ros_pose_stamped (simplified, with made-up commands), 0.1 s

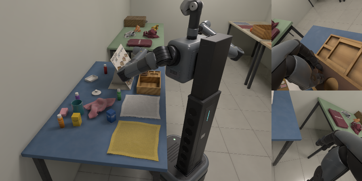R 372 -479 265, 0 0 -100, 100 0 0, 96, tips 17 -13 122, 29 106 123, 6 107 125, -18 107 121. L 534 -56 95, 1 -1 -100, -36 93 -1, 8, tips 17 -35 124, 24 -58 124, 6 -60 125, -14 -43 56. Base. Camera -599 968 789, 66 -54 -52, -63 -78 -1
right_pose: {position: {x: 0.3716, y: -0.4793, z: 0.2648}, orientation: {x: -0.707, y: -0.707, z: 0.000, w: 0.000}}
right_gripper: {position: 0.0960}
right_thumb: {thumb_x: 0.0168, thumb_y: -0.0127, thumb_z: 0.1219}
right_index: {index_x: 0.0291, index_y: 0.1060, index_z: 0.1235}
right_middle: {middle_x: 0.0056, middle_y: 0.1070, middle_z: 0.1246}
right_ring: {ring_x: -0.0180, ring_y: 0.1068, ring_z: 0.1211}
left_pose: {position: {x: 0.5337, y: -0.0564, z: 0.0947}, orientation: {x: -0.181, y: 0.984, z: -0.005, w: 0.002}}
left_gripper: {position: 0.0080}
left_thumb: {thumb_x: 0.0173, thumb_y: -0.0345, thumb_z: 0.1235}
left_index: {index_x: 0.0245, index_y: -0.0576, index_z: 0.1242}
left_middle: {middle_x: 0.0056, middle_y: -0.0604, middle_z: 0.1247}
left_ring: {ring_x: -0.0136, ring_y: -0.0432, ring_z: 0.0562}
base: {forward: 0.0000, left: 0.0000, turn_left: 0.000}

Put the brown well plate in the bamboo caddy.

right_pose: {position: {x: 0.3717, y: -0.4793, z: 0.2647}, orientation: {x: -0.707, y: -0.707, z: 0.000, w: 0.000}}
left_pose: {position: {x: 0.5328, y: -0.0575, z: 0.0896}, orientation: {x: -0.181, y: 0.984, z: -0.005, w: 0.002}}
left_gripper: {position: 0.0000}
left_thumb: {thumb_x: 0.0187, thumb_y: -0.0508, thumb_z: 0.1182}
left_index: {index_x: 0.0235, index_y: -0.0498, index_z: 0.1212}
left_middle: {middle_x: 0.0056, middle_y: -0.0523, middle_z: 0.1207}
left_ring: {ring_x: -0.0134, ring_y: -0.0428, ring_z: 0.0566}
base: {forward: 0.0003, left: 0.0000, turn_left: 0.000}
